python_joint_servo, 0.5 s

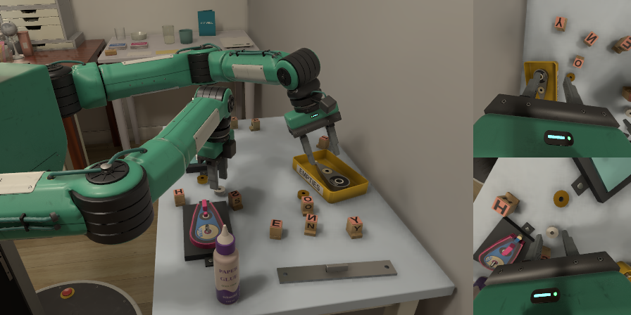R joints 90 -14 -89 73 -91 91 -83, 498 234 45, 1 0 -100, 18 98 0, 41. L joints 92 40 -80 82 77 -86 -26, 747 258 133, 34 -2 -94, -87 -39 -31, 48. Torso joints 467. Base. Camera 734 -500 560, -21 84 -51, 97 24 -2
right.servo_j([1.575, -0.240, -1.546, 1.282, -1.583, 1.594, -1.441])
right.gripper.move(0.041)
left.servo_j([1.601, 0.692, -1.388, 1.431, 1.343, -1.497, -0.450])
left.gripper.move(0.048)
torso.move(0.467)
base.move(0.000, 0.000, 0.000)

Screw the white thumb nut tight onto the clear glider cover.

right.servo_j([1.542, -0.243, -1.577, 1.276, -1.607, 1.563, -1.408])
